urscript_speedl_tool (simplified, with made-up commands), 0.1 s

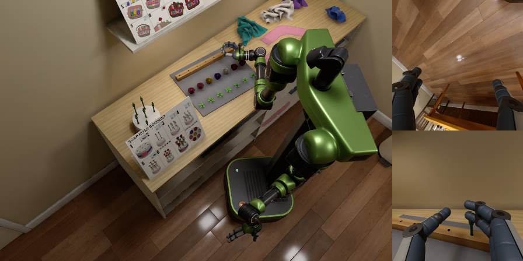R 197 1399 1355, -77 10 63, 63 1 77, 25, tips 0 -21 146, 12 20 146, -12 20 147. L 250 1562 191, -30 88 -37, 94 33 2, 126, tips 0 75 145, 12 -74 147, -12 -74 147. Base. Camera 2367, 1 88 47, 100 -1 0

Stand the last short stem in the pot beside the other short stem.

right: speedl(in_tool([-0.005, 0.040, 0.019, -0.19, 0.00, -0.02]), a=5)
right: rq_move(205)
right: set_thumb([0.000, 0.000, 0.000])
right: set_index([0.000, 0.000, 0.000])
right: set_middle([0.000, 0.000, 0.000])
left: speedl(in_tool([0.002, 0.000, -0.003, 0.00, 0.00, 0.00]), a=5)
left: rq_move(0)
left: set_thumb([0.000, 0.000, 0.000])
left: set_index([0.000, 0.000, 0.000])
left: set_middle([0.000, 0.000, 0.000])
set_base([0.000, 0.000, 0.00])
